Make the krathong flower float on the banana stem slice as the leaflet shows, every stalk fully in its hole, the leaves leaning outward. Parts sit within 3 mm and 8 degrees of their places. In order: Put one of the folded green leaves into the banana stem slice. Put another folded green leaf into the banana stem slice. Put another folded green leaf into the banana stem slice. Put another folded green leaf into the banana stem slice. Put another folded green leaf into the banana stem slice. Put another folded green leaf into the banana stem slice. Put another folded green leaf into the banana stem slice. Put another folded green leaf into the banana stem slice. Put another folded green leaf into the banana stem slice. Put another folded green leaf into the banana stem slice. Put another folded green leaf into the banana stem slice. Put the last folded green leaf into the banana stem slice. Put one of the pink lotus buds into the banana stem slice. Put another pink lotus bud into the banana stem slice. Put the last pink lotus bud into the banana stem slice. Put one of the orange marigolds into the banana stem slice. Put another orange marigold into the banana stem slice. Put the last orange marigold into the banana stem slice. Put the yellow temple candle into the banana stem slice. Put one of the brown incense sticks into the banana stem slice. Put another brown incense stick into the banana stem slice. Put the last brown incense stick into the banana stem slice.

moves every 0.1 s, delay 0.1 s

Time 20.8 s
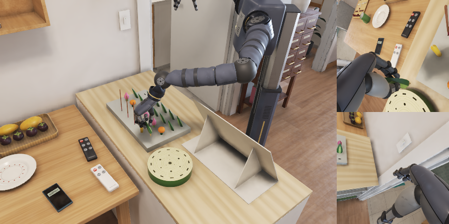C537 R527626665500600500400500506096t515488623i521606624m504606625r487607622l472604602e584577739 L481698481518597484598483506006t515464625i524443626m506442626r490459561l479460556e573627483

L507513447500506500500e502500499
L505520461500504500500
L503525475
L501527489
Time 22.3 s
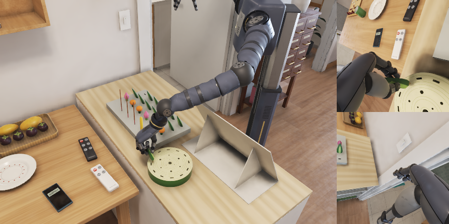C537 R527626665500600500400500506096t515488623i521606624m504606625r487607622l472604602e584577739 L483712463517597483599483500006t515464625i524443626m506442626r490459561l479460556e571632485

L498500496499501502500
L498500496499500502500
L498500498
L499500499499500501500
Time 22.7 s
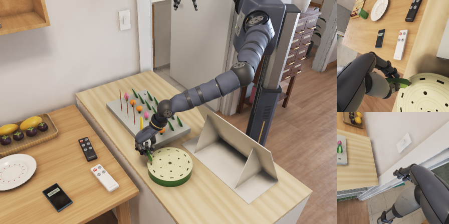C537 R527626665500600500400500506096t515488623i521606624m504606625r487607622l472604602e584577739 L482712461514597481599485500006t515464625i524443625m507443625r490459561l479460556e571632485

hold
hold
L501500501500502498500
L501500501501503496500
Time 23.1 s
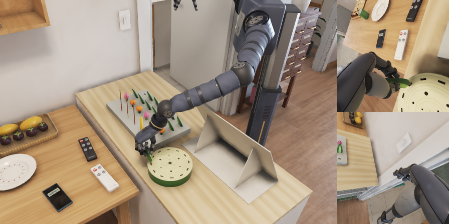C537 R527626665500600500400500506096t515488623i521606624m504606625r487607622l472604602e584577739 L482712461515597481599485499006t515464625i524443625m507443625r490459561l479460556e571632485

L500501501501503497500
L500502500500501499500
L500502500
L500502499
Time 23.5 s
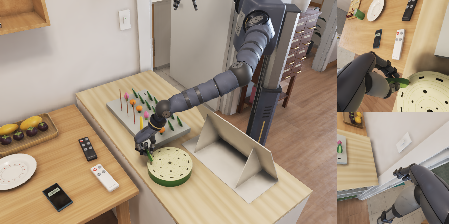C537 R527626665500600500400500506096t515488623i521606624m504606625r487607622l472604602e584577739 L482713461517597481598482497006t515464625i524443625m507443625r490459561l479460556e569633486

L500503499
L500503499
L500503500
L500504501
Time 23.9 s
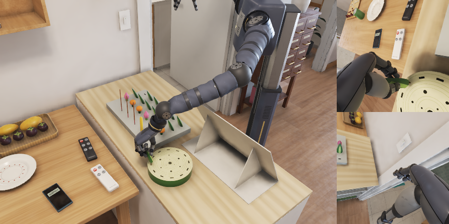C537 R527626665500600500400500506096t515488623i521606624m504606625r487607622l472604602e584577739 L482714461517597481598482497006t515464625i524443625m507443625r490459561l479460556e569634486

hold
hold
hold
hold
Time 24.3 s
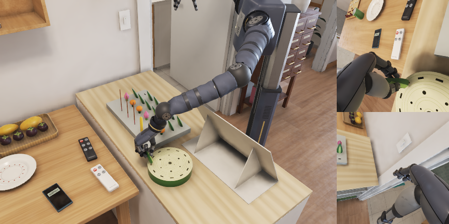C537 R527626665500600500400500506096t515488623i521606624m504606625r487607622l472604602e584577739 L482715461517597481598482497006t515464625i524443625m507443625r490459561l479460556e569634486

L501504500
L501509500
L500511500
L499509500
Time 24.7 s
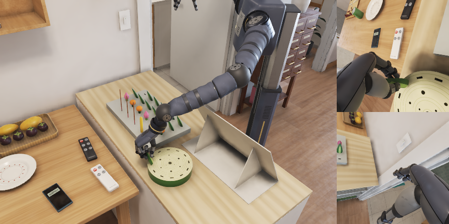C537 R527626665500600500400500506096t515488623i521606624m504606625r487607622l472604602e584577739 L482718461517597481598482497006t515464625i524443625m507443625r490459561l479460556e568636487

L500505500
L500502500
hold
hold
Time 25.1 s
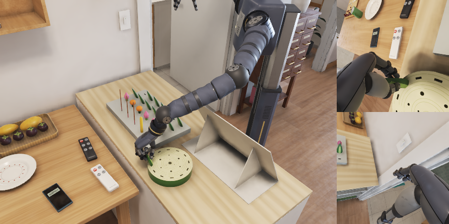C537 R527626665500600500400500506096t515488623i521606624m504606625r487607622l472604602e584577739 L482719461517597481598482497006t515464625i524443625m507443625r490459561l479460556e567636488

L500500500t500497499i500501500m500501499
L500499500t500499500
L500498500t500501500i500499500m500499500
L500496500t500502500i500498500m500498500
L499491500t500503500i500496500m500496500
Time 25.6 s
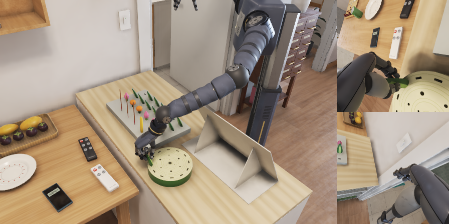C537 R527626665500600500400500506096t515488623i521606624m504606625r487607622l472604602e584577739 L482719461517597481598482497008t515466625i524443626m507442625r490459561l479460556e568636487

L498486500t500504500i500495500m500495500
L497482500t500505500i500495500m500494500r500500502l500500501
L495477500t500503500m500496500l500501502
L494469499i500498500l500501503
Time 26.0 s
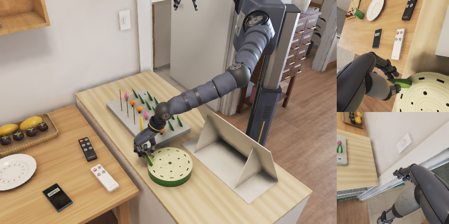C537 R527626665500600500400500506096t515488623i521606624m504606625r487607622l472604602e584577739 L481713461517597481598482496018t515470625i524437626m507436625r490459562l479460556e569633486

L492461501r500500502
L490460515500499500500r500500502e501483497
L487464531500498500500
L486475546500495500500r500500501
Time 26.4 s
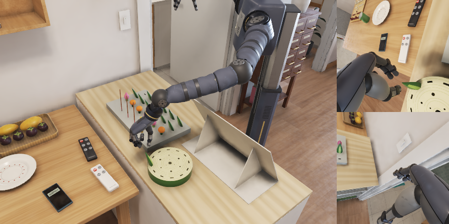C537 R527626665500600500400500506096t515488623i521606624m504606625r487607622l472604602e584577739 L477697465516597481598483498020t515471625i524436626m507435625r490459565l478461559e569627485

L486486557500492500500l501500501
L486494561500491501500
L486497562500490501500
L487499562501489501500e478501513
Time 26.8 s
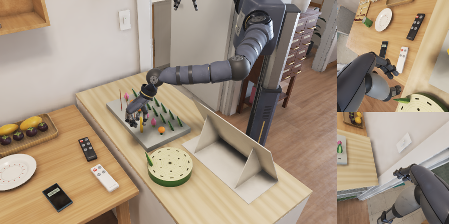C537 R527626665500600500400500506096t515488623i521606624m504606625r487607622l472604602e584577739 L471691489517597483598484509020t515471625i524436626m507435625r490459566l479461560e564627488

L487498563501489501500
L487498562500490501500
L487498563500490501500
L487499562500489501500
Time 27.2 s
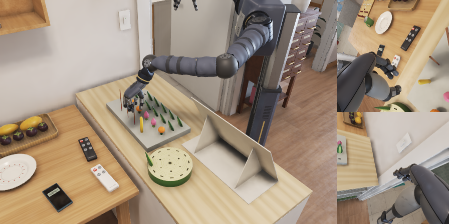C537 R527626665500600500400500506096t515488623i521606624m504606625r487607622l472604602e584578739 L466691516518597486596485524020t515471625i524436626m507435625r490459566l479461560e551629496

L487499562500490501500e466503534
L488498562500490501500e466502538
L488498562500490501500e467504543
L488499563500490501500e468504548
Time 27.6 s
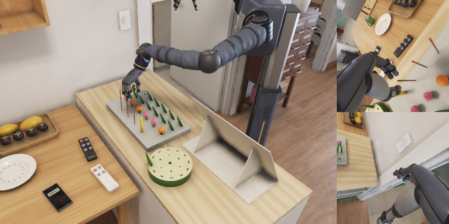C537 R527626665500600500400500506096t515488623i521606624m504606625r487607622l472604602e584577739 L460690542519598489591487538020t515471625i524436626m507435625r490459566l479461560e537630512

L488499563499489501500e471503553
L488499562499490501500e474504557
L487501561500491501500e479502559
L488507558500492501500
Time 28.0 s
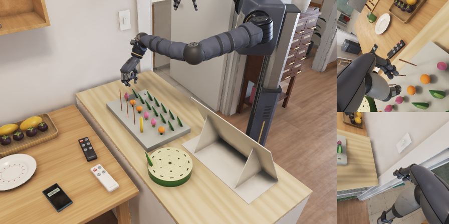C537 R527626665500600500400500506096t515488623i521606624m504606625r487607622l472604602e584577739 L455690569519598491585488552020t515471625i524436626m507435625r490459566l479461560e526632536

L491515552499494501500
L495527536500497501500
L498535518500499501500
L500536504
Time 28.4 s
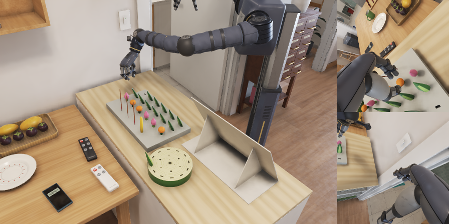C537 R527627666500600500400500506096t515488623i521606624m504606625r487607622l472604602e584577739 L451698588519598492581489558020t515471625i524436626m507435625r490459566l479461560e524637556

L501530500
L500517499
L500506501
hold
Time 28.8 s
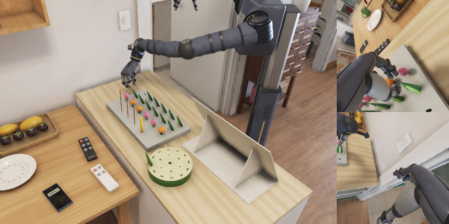C537 R527626665500600500400500506096t515488623i521606624m504606625r487607622l472604602e584577739 L451709589519598492581489558020t515471625i524436626m507435625r490459566l479461560e525641559

hold
hold
hold
L500500499
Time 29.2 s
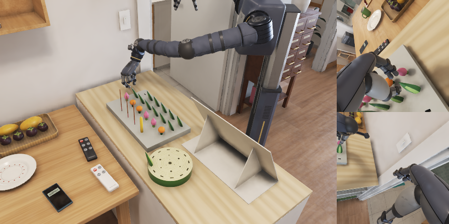C537 R527626665500600500400500506096t515488623i521606624m504606625r487607622l472604602e584577739 L451709589519598492581490558020t515471625i524436626m507435625r490459566l479461560e525641559

L501500499
hold
hold
hold
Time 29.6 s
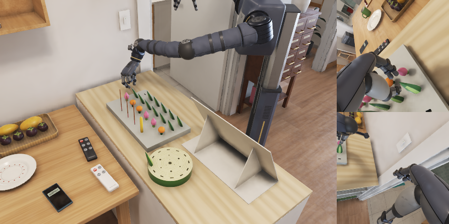C537 R527626665500600500400500506096t515488623i521606624m504606625r487607622l472604602e584577739 L451709589518598492581490558020t515471625i524436626m507435625r490459566l479461560e525641558

L502507501t500496499i500502500m500501500
L504514503t501489497i499505498m499504498r500500499l500500499
L505520505t500496499i500502499m500501499r500501500l499500500
L505521505t501491498i499504499m500504499r500500499l500500498
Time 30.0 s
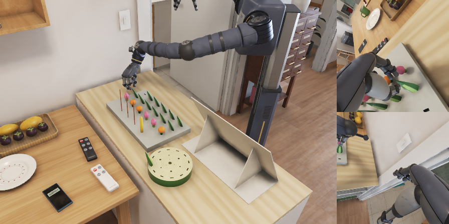C537 R527626665500600500400500506096t515488623i521606624m504606625r487607622l472604602e584577739 L453714590519598492581490558010t516464623i523440624m506438624r490460565l479461559e526644560

L506519504t501486495i499507498m500506498r500500497l500500497e502506505
L505516503t502481493i498510497m499509497
L503510502t499506502i500497501m500498501r500500502l500500502
L504510502t500510503m500497502
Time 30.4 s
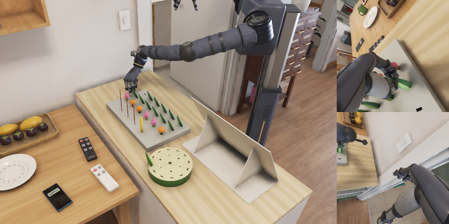C537 R528626665500600500400500506096t515488623i521606624m504606625r487607622l472604602e584577739 L454719591518598492581490558001t515457621i523442624m506440624r491460563l479461557e527646562

L503511501t500505502i501498501m500500501r500500502l500500502
Lt501496499i500503499m500503499r500500497l501500497
Lt500503501i501500501m500501501r499500500l501500500
Li500499501l500500501
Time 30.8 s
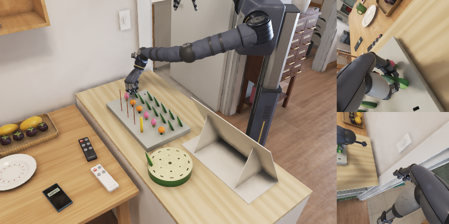C537 R527627665500600500400500506096t515488623i521606624m504606625r487607622l472604602e584577739 L455722592519598492581490558008t515463623i523440625m506440625r490460564l479461558e527647562

Lt499506501m500499501r500500502
Lt500502501
L500500500
L500500501t500499500
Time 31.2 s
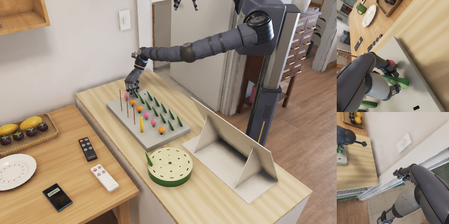C537 R527626665500600500400500506096t515488623i521606624m504606625r487607622l472604602e584577739 L455722592519598492581490558014t515468625i523439626m506439626r490460566l478461560e527647562

hold
hold
hold
hold
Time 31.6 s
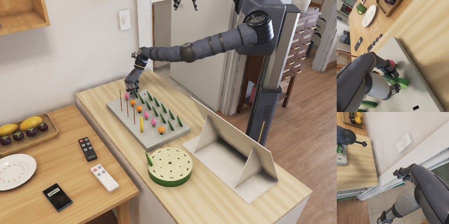C537 R527626665500600500400500506096t515488623i521606624m504606625r487607622l472604602e584577739 L455722592518598492581490558013t515467625i523439626m506439626r490460566l478461560e527647562

Lt500495500i500506500m500506500
hold
Lt500495500i500507500m500506500
Lt500498499i500503499m500502499
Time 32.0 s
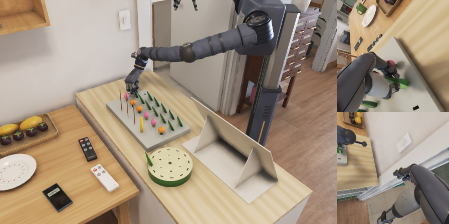C537 R527626665500600500400500506096t515488623i521606624m504606625r487607622l472604602e584577739 L455722592518598492581490558007t515465625i524444626m506443626r490460566l478461560e527647562

Lt500495498m500502498r500500499l501500499
Lr500500498l501500498
L500498500r500500497
L500496500t501495499l500500498
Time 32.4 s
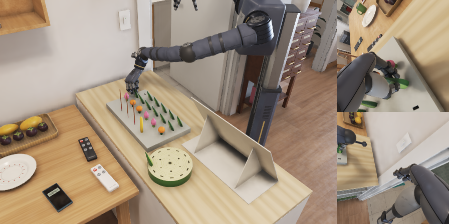C537 R527626665500600500400500506096t515488623i521606624m504606625r487607622l472604602e584577739 L455722592519598492581490558006t515464624i524444626m506443625r490460564l479461558e527647562

L500493499
L500491499i499503499r500499498l500499498
L500487500
L500482500
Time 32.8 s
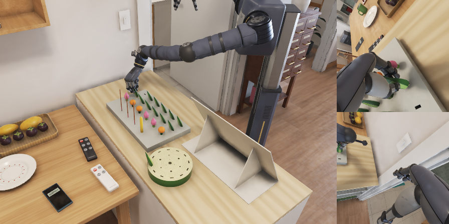C537 R527626665500600500400500506096t515488623i521606624m504606625r487607622l472604602e584577739 L455718592518598492581490558006t515464625i524444626m506443625r490459562l479460556e527645560

L500475500
L500467500
L501459496
L503454490500502500500e495477475
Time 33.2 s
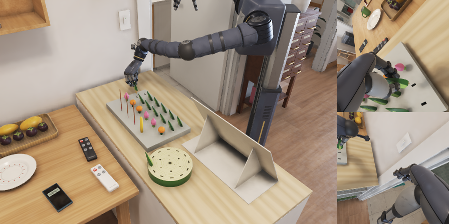C537 R527626665500600500400500506096t515488623i521606624m504606625r487607622l472604602e584577739 L455704591518598492581490558006t515464625i524444626m506443625r490459561l479460555e525640555

L508461475500507499500e500478457
L515476456500514499500
L520491443501521499500
L522500438501526498500
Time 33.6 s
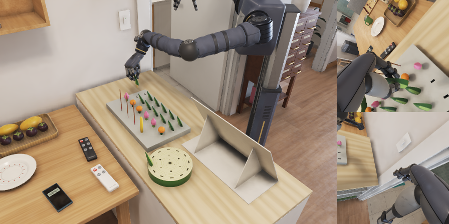C537 R527627665500600500400500506096t515488623i521606624m504606625r487607622l472604602e584578739 L460693575516598489590490542006t515464625i524444626m506443625r490459561l479460555e528633530

L522505438500529498500e537494428
L521505440500530499500e542493435
L521505441501530499500e546492442
L522506440501529498500e549491449
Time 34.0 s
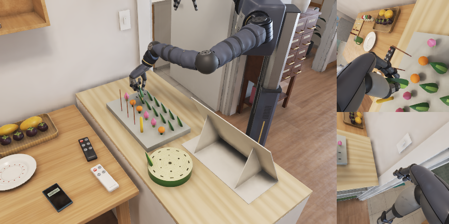C537 R527626665500600500400500506096t515488623i521606624m504606625r487607622l472604602e584577739 L469694549512598482599488499006t515464625i524444626m506443625r490459561l479460555e546631502

L522506440500529498500e547489458
L522506439500529499500
L521505440500529499500
L520505442500528499500
